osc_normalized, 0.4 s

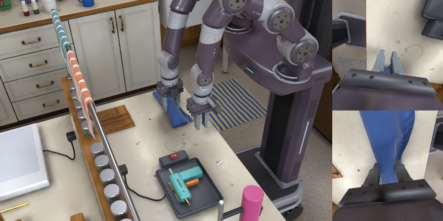R 424 -57 827, 0 0 -100, -100 -2 0, 45. L 381 136 870, 0 -1 -100, 100 2 0, 20. Base. Camera 823 1033 1780, -25 -72 -64, -93 36 -4

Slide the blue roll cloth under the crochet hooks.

[0.008, 0.002, 0.097, 0.000, 0.000, -0.005, 0.17, 0.000, 0.000, 0.000, 0.000, 0.000, 0.000, 0.57, 0.000, 0.000, 0.000]
